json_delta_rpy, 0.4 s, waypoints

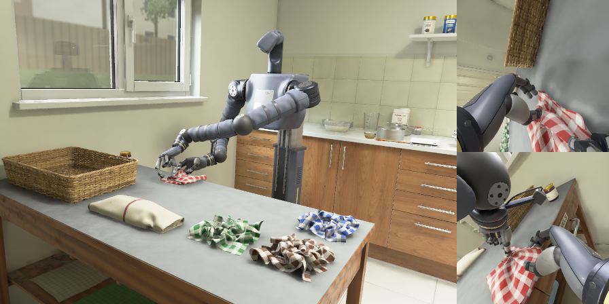R 472 -156 26, 84 46 -30, 48 -88 0, 31, tips 15 24 124, 24 70 125, 6 70 125, -10 40 66, -22 39 60. L 594 -117 29, 22 50 -84, -97 20 -14, 31, tips 15 -24 124, 24 -70 125, 6 -70 125, -10 -40 66, -22 -39 60. Base. Camera 1388 1188 463, -65 -73 -21, -75 66 4

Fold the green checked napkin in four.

{"right": {"position": {"x": -14.3, "y": -5.5, "z": 9.6}, "rotation": {"roll": -0.7, "pitch": 0.0, "yaw": 0.0}, "thumb": {"thumb_x": 0.1, "thumb_y": -0.1, "thumb_z": -0.3}, "index": {"index_x": 0.0, "index_y": -0.8, "index_z": -0.2}, "middle": {"middle_x": 0.0, "middle_y": 0.3, "middle_z": -0.3}, "ring": {"ring_x": 0.0, "ring_y": 0.1, "ring_z": 0.2}, "little": {"little_x": 0.5, "little_y": 0.6, "little_z": -0.5}}, "left": {"position": {"x": 2.3, "y": 1.4, "z": 13.9}, "rotation": {"roll": -2.2, "pitch": 0.3, "yaw": -0.9}, "grip": 0.31, "thumb": {"thumb_x": 0.1, "thumb_y": -0.2, "thumb_z": 0.1}, "index": {"index_x": -0.1, "index_y": 1.0, "index_z": 0.0}, "middle": {"middle_x": 0.0, "middle_y": 0.2, "middle_z": 0.0}, "ring": {"ring_x": 0.0, "ring_y": 0.0, "ring_z": 0.3}, "little": {"little_x": 0.3, "little_y": -0.3, "little_z": -0.5}}, "base": {"forward": -0.1, "left": 0.0, "turn_left": 0.0}}
